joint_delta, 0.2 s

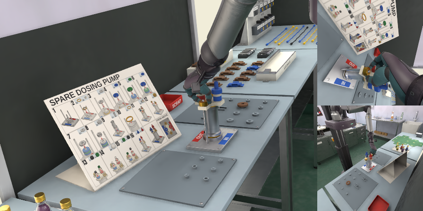R joints -66 90 -45 103 18 0 41, 489 44 960, -7 -50 -86, 99 -15 0, 7, tips 11 30 124, 16 61 124, 7 44 65, -9 41 58, -21 40 53. Torso joints 974. Base. Camera -13 1120 1369, 50 -80 -32, -86 -49 -13

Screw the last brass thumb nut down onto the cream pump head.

R541540438323583885665493t508512497i501493498m500500498r499501499l500501498 T505 B500500500
